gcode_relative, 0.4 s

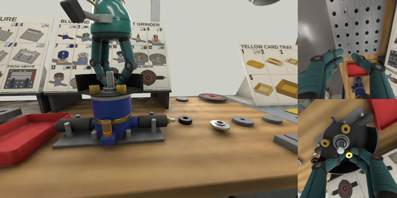R 455 41 122, 13 2 -99, 49 87 8, 10, tips 0 -14 145, 12 16 147, -12 11 147. L 372 452 195, 0 0 -100, 98 -17 0, 19, tips 0 19 145, 12 -18 146, -12 -18 147. Base. Head -6 16. Camera 190 -10 150, 96 -10 -27, -11 -99 0

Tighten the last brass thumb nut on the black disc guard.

T1 G91 G1 X0.5 Y-0.1 Z12.8 A-0.4 B0.3 C5.3 S13.2
T1 M100 (middle) 0.0 2.7 0.1
T2 G91 G1 X0.0 Y0.0 Z0.0 A0.0 B0.0 C0.0 S19.3
